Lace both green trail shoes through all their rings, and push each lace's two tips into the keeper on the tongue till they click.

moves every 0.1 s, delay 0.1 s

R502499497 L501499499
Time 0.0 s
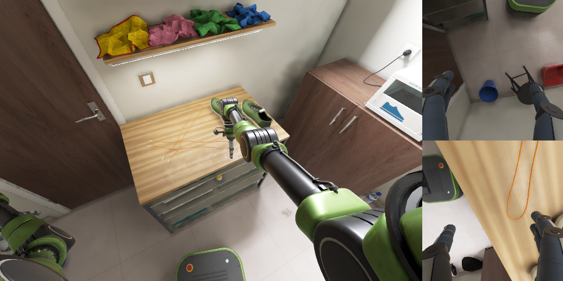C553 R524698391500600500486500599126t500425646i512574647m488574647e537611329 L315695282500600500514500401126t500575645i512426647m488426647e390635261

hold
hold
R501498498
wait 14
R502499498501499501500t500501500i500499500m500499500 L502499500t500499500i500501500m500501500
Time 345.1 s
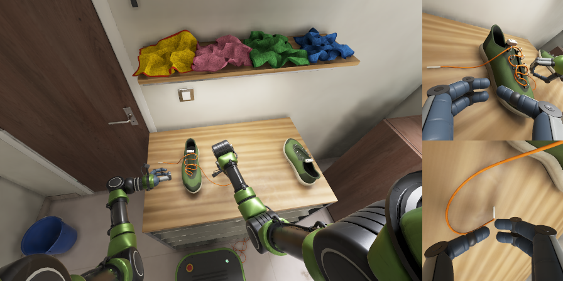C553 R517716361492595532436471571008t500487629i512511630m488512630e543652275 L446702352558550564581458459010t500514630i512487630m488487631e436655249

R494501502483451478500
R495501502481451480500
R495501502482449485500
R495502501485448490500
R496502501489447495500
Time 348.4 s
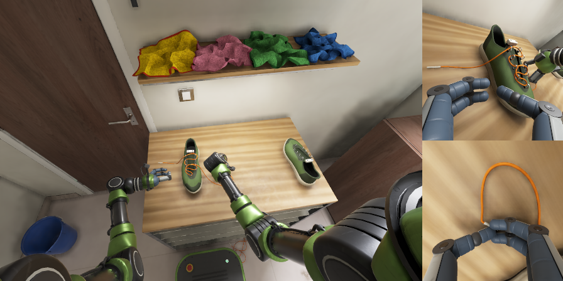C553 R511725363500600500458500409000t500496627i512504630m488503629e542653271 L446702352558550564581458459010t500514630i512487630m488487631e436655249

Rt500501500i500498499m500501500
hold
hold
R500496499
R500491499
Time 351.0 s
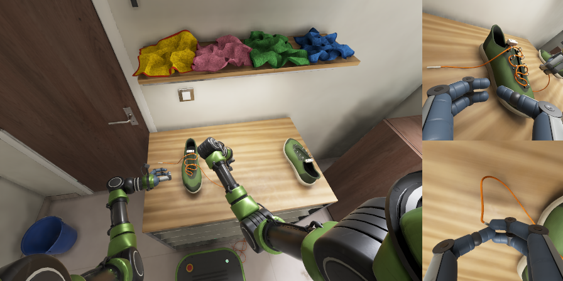C553 R517704359505600500407505463000t500496628i512504630m488505630e539652276 L446702352558550564581458459010t500514630i512487630m488487631e436655249

R512495491513539507500
R512495491517536511500
R511495491519534515500
R511495491519533517500
R511495491518533519500
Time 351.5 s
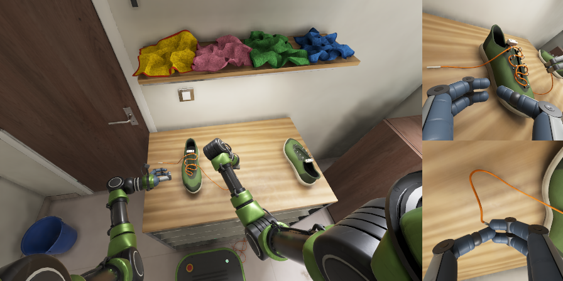C553 R521702356496598520401493514000t500496628i512504630m488505630e542653271 L446702351558550564581458459010t500514630i512487630m488487631e436655249

R511496491516534519500
R511496491513534520500
R512496491511535520500
R512496491508535520500
R512496491506535520500
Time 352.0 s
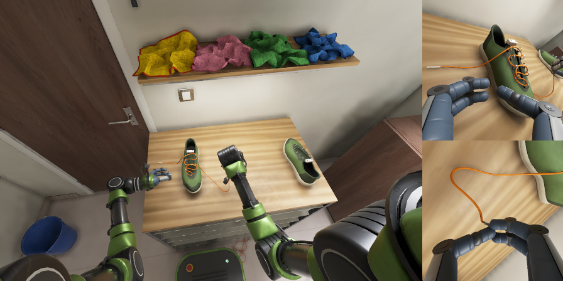C553 R524700354486589544424462553000t500496628i512504630m488505630e549656259 L446702352558550564581458459010t500514630i512487630m488487631e436655249

R512496491504535520500
R512496491502535520500
R512497491500535520500
R512497491498535519500
R512498491496535519500
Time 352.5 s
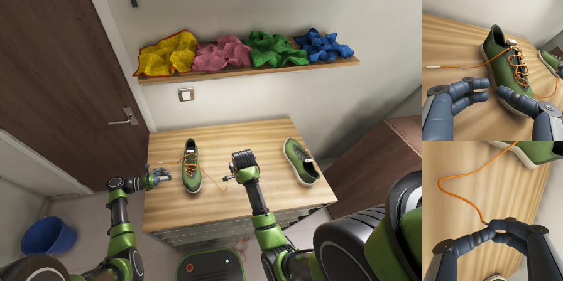C553 R529699351487583554471444578000t500496628i512504630m488505630e552656252 L446702352558550564581458459010t500514630i512487630m488487631e436655249

R513498491494534518500
R513499491493534518500
R513499491492534517500
R513500491491534516500
R513501491489533516500
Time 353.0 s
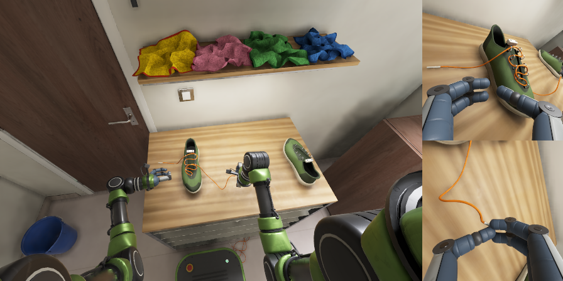C553 R534698347492585552525451584000t500496628i512504630m488505630e552656248 L446702352558550564581458459010t500514630i512487630m488487631e436655249

R513502491488533515500
R514502491486533515500
R514503491485533514500
R514504492483532513500
R514505492482532512500
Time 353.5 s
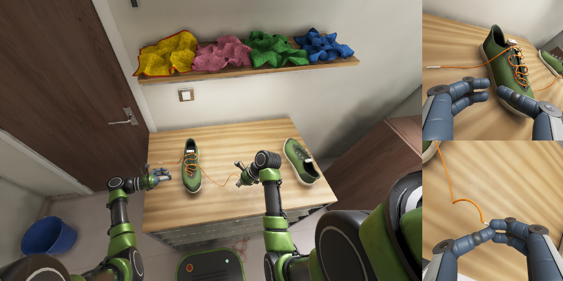C553 R540699344495592539569475568000t500496628i512504630m488505630e552656248 L446702352558550564581458459010t500514630i512487630m488487631e436655249

R515505492481531511500
R515506492479531510500
R515507492478530509500
R515508491479531507500
R516509490482532505500
